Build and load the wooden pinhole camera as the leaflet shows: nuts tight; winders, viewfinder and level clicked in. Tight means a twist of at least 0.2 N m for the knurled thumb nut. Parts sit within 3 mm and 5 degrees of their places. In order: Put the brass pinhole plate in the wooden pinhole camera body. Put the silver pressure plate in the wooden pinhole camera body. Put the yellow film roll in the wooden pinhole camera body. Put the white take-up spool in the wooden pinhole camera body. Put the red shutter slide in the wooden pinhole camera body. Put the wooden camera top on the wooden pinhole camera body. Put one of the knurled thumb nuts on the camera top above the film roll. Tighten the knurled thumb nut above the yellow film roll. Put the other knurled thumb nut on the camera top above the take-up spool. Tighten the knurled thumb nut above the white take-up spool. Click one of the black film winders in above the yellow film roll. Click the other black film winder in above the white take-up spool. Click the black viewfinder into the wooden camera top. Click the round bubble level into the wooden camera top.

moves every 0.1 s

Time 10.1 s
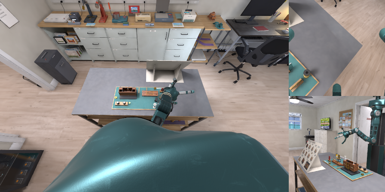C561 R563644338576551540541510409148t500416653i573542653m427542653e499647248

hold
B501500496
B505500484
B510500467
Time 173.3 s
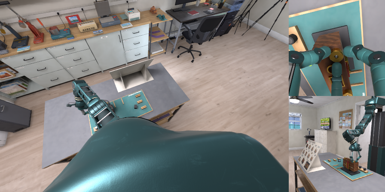C561 R395680321500600500523500597025t500479652i518511652m482510652e446611293

R500502500500494500500t500503500i497498500m503498500
R501501500500513500500t500502499i498499499m502499499
R501501500500532500500t500505499i495497498m506496498
R501501500500546500500t500507497i492495496m509494496
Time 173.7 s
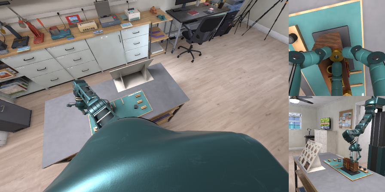C561 R395680321500600500534500594021t500481652i516509651m484509651e448613292

R500501500500555500500t500508497m509495496
R500501500500559500500i492495496
R500501500500560500500t500508497
R500501500500559500500
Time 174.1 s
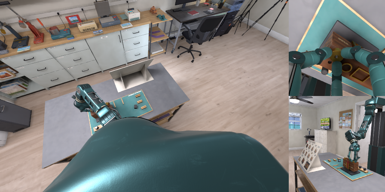C561 R395680321501600500591499541019t500481652i515509651m485509651e458627283

R500501500501557501500
R500501500501553501500t500506497i494497497m506496497
R500501500501542501500t500502499i498499499m502499499
R499501500501527500500t500499500i501500500m499500500
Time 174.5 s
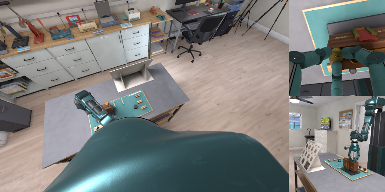C561 R395680321500600499596500471019t500481652i515509651m485509651e462634274

R499499500501506500500t500499500i501501500m499501500
R499498500500487500500t500498500i501501500m499501500
R500498501500468500500
R500499501500455500500
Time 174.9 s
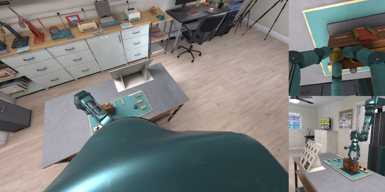C561 R395680321501600500599499483023t500479652i517510651m483510651e461633275

R500500500500446500500
R500499501499443500500
R500499501499442501500t500499500i501501500m499501500
R499499501499442501500i502501501m498501501
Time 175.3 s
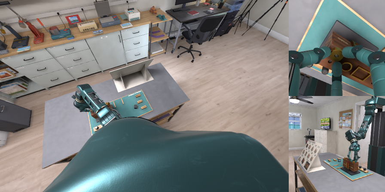C561 R395680321500600500581499558024t500479652i517510651m483510651e456625285

R499500500500444500500i502501501
R499499500500448500500t500502501i500500501m501500501
R500501499499460500500t500504501i497498501m503498501
R500502499499474500500m503498500
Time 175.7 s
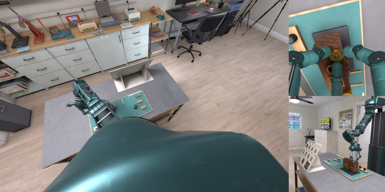C561 R395680321500600500523500597024t500480653i518510652m482510653e446611293

R500502500500494500500t500503499i495497498m505497498
R500501500500513500500t500506497i492495496m509495496
R501501501500533500500t500504497i494497496m507496496
R501501501500546500500t500503498i497498498m505497497
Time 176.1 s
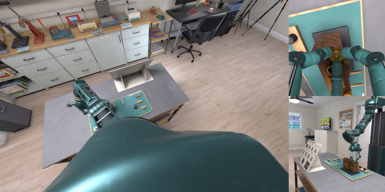C561 R395680321500600500535500594020t500481652i515509652m484509652e448614292

R500500500500554500500i497498498m506496497
R500500500500557500500t500507497i493496497m509495496
R500500500500558500500t500508497i492495496m510494495
R500500499501558500500m511493495
